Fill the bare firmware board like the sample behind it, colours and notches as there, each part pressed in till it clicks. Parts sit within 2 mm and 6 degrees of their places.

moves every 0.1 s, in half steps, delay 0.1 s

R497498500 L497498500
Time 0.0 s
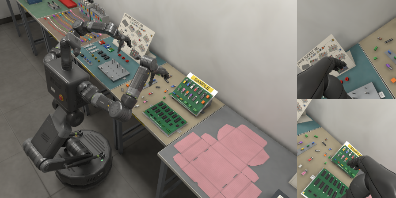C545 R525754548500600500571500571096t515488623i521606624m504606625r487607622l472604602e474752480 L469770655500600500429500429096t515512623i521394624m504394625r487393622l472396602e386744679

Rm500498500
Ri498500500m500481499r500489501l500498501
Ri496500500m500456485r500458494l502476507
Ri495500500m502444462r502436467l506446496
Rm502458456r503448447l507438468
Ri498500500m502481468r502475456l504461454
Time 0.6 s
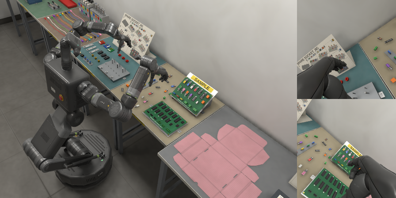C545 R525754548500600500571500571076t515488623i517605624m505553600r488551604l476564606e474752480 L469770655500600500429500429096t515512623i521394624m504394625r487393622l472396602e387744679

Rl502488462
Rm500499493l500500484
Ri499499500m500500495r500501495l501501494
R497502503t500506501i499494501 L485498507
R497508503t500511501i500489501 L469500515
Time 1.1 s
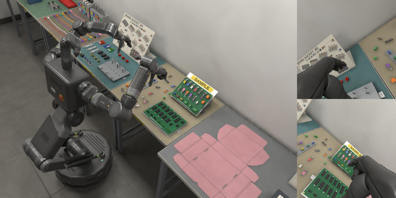C545 R525754548500600500571500571071t515488623i515604624m506544575r490540568l479539560e474752480 L469770655500600500429500429096t515512623i521394624m504394625r487393622l472396602e387744679

R497510503t500512501i500486499 L444500530
Rt500511499i500487493 L422502543
R496498501t500511493i500487485 L404502553
Rt500513486i501488485 L393504556e401516547
Rt500511484i501490490 L390502555500500500500e393516540
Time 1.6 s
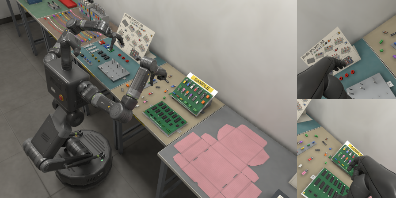C545 R525756549500600500571500571041t515507621i515582615m506544574r490540567l479539559e474754480 L451771664500600500429500429096t515512623i521394624m504394625r487393622l472396602e373747688

Rt501509488i502490496 L389502557e390520533
Rt501511494i501492499 L392502557e389526525
Rt500503499i501496498r500500499 L390504558
Rt501514496i502486494m500500497r500500497l500500498 L390504558
Rt500502500i500499500m501500500r500500499l500499500 L390506558
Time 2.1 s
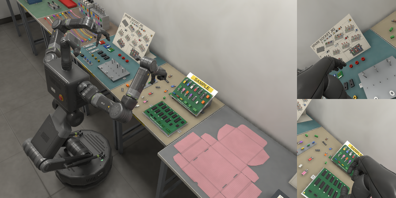C545 R525756549500600500571500571018t516522607i517567606m506544574r490540566l479539559e474754480 L421773680501600500429501429096t515512623i521394624m504394625r487393622l472396602e338755696

Rm500500501 L391506560
Rt500498501i499503502m500500502l500500501 L391504560
Ri499503501r500500501 L389504559
L390504558e389538461
L393504559e395534454
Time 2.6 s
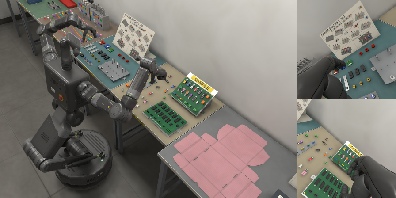C545 R525756549500600500571500571016t517525606i517568607m506543574r490540566l478539559e474754480 L395774693501600500429500429096t515512623i521394624m504394625r487393622l472396602e314764693

L393504559
L399504553
L409504550
L426504542
L444502533
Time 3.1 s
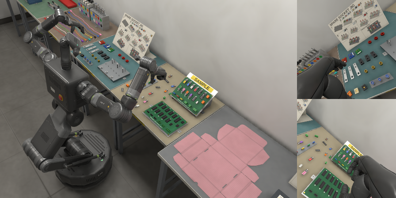C545 R524755548500600500571500571016t517525606i517569608m506543574r490540566l478539559e474754479 L369775707501600500429500429096t515512623i521394624m504394625r487393622l472396602e291773680

L464500522
L485500510
hold
hold
hold
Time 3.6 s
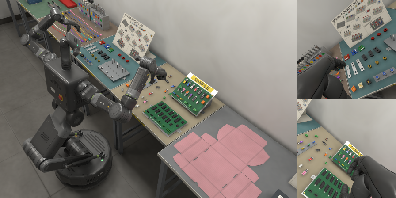C545 R524755548500600500571500571016t517525606i517569608m506543574r490540566l478539559e474754480 L363776710500600500429500429096t515512623i521394624m504394625r487393622l472396602e286775676

hold
hold
L501498502
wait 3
R501504502500498500500
R501522507498492501500
R500552518495482504500
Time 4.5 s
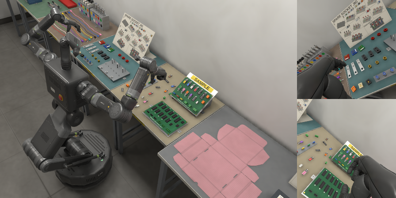C545 R524756549500600500570500572016t517525606i517569608m506543574r490540566l478539559e474754479 L363776710500600500429500429096t515512623i521394624m504394625r487393622l472396602e287775676

R494584533494468505500e524556504
R485612551495454507500e532574510
R470626571495442507500e538590518
R451630586497434505500e542598530
R433628595500428503500e541600541 L500500503e501504502
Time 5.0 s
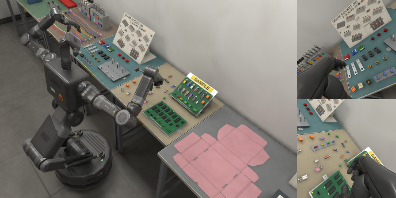C545 R520781560496600494539506592016t517525606i517569608m506543574r490540566l478539559e481770482 L363775710500600500429500429096t515512623i521394624m504394625r487393622l472396602e286775676

R417614601506426501500e536598548
R412590595507430499500e532586552
R416564581509440498500e525568549
R428546561509452498500e517548540
R451528538507470499500
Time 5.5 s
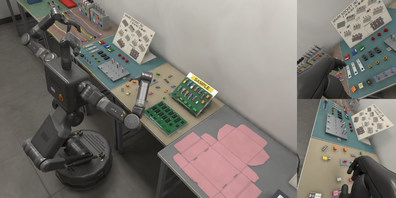C545 R499806583500600497481503598016t517525606i517569608m506543574r490540566l478539559e490792494 L363776710500600500429500429096t515512623i521394624m504394625r487393622l472396602e287775676

R478512518504486499500
hold
hold
R502498499
hold
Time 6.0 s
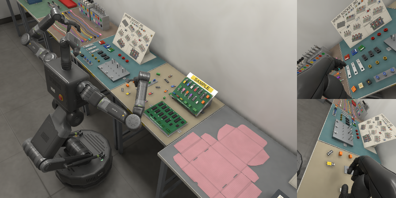C545 R494809586500600500471500596016t517525606i517569608m506543574r490540566l478539559e491796498 L363776710500600500429500429096t515512623i521394624m504394625r487393622l472396602e287775676

hold
R502498499
hold
hold
R500498500
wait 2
R493508508500492500500
R484520521501482502500
R470538540501468502500
R459552554500458500500
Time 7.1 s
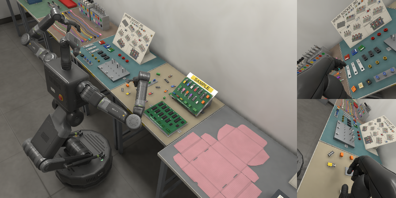C545 R493810588500600500466500594016t517525606i517569608m506543574r490540566l478539559e492798500 L363776710500600500429500429096t515512623i521394624m504394625r487393622l472396602e287775676

R453560559500452500500
R457558555500456500500
R469550541500468500500
R480540524500480500500
R490526510500490500500
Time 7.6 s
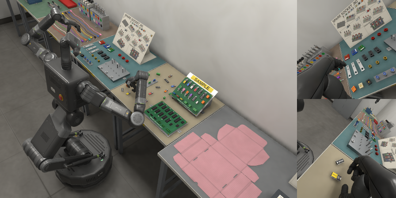C545 R483824601500600500435500576016t517525606i517569608m506543574r490540566l478539559e494811517 L363776711500600500429500429096t515512623i521394624m504394625r487393622l472396602e287775676

hold
hold
hold
R491512495
R482526491
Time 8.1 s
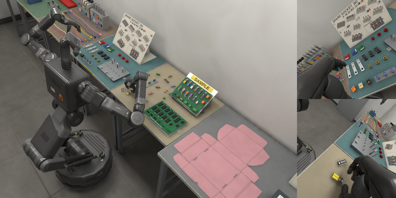C545 R481828603500600500432500573016t517525606i517569608m506543574r490540566l478539559e494813519 L363776711500600500429500429096t515512623i521394624m504394625r487393622l472396602e287775676

R485534491
R492532493
R497526497
R499518498
R500510500
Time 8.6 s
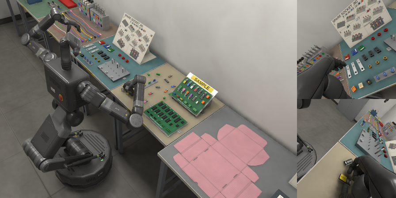C545 R479835601500600500432500573016t517525606i517569608m506543574r490540566l478539559e491816515 L363776710500600500429500429096t515512623i521394624m504394625r487393622l472396602e287775676

R500508500
hold
hold
R502496499
R502490499t501502500i500498501
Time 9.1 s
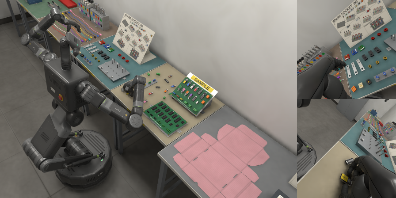C545 R478836602500600500432500573016t517525606i517569607m506543574r490540566l478539559e491816515 L363776710500600500429500429096t515512623i521394624m504394625r487393622l472396602e287775676

R502490499t501505501i501496501
Rt501505500i501495500
Ri500495500
Ri500495500
Rt500501500i501495500
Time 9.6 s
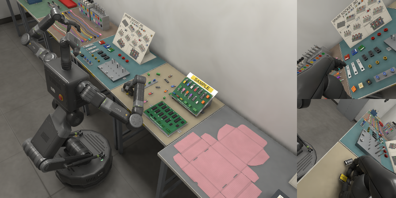C545 R479835601500600500432500573009t518530606i518564608m506543574r490540566l478539559e492815515 L363776710500600500429500429096t515512623i521394624m504394625r487393622l472396602e287775676

Rt500502500i501495500
Rt500503500i501495500
Rt500504500i500495500
Rt500499500i500499499
Rt500503498i500496497m500500499r500500499
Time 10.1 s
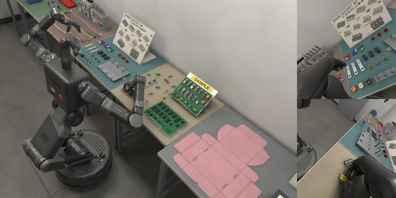C545 R479835602500600500432500573004t518532607i518559609m506543574r490540566l478539559e492815515 L363776710500600500429500429096t515512623i521394624m504394625r487393622l472396602e287775676

Rt500506496i501493495m500500497r500500497l501500497
Rt501509496i502492496
Ri502491495m500500497r500500497
Rm500500497r500500497l501500498
Rm500500497l501500498
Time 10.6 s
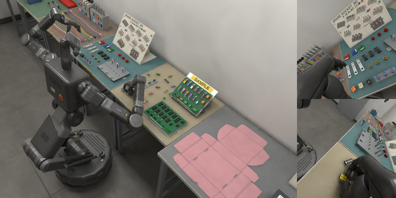C545 R479835601500600500432500573004t518532607i519559608m506543571r490540563l479539556e492815515 L363776710500600500429500429096t515512623i521394624m504394625r487393622l472396602e287775676

Rm500500497r500500497l500500498
Rm500500497r500500497l500500498
hold
Rm500500497r500501497l500501498
hold
R500502500
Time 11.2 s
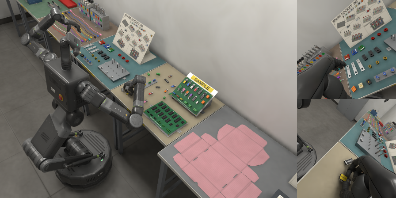C545 R479835601500600500432500573004t518532607i519559608m506544565r490540558l479540552e492815515 L363776710500600500429500429096t515512623i521394624m504394625r487393622l472396602e287775676

Rm500501498r500501499l500501499
hold
hold
R502494499m500501499r499502499l500501499
R502484499
R506464495
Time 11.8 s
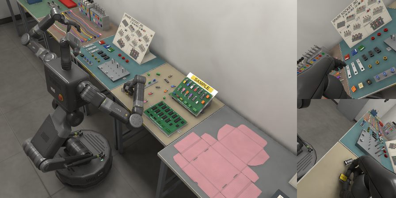C545 R479835601500600500432500573005t518532607i519559608m506545563r490541557l478541551e492815516 L363776710500600500429500429096t515512623i521394624m504394625r487393622l472396602e287775676

R517448489
R551448474500502500500
R586460456
R611478443500504500500
R620492439500504500500
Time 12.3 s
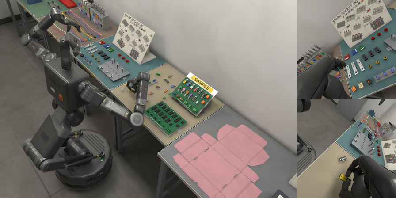C545 R491824595500600500433500574005t518532607i519559608m506545562r490543556l478542551e494808512 L363776711500600500429500429096t515512623i521394624m504394625r487393622l472396602e287775676

R620500439
R620500439500504500500
R619500440499504498500
R617500441
R604502447497502500500e516474520
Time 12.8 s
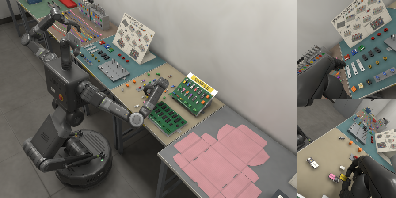C545 R522824580499600501436499576005t518532607i519559608m506545562r490543556l478542551e496803511 L363776710500600500429500429096t515512623i521394624m504394625r487393622l472396602e287775676

R587506458e515470519
R561514471499502498500
R536522484
R515518493
hold
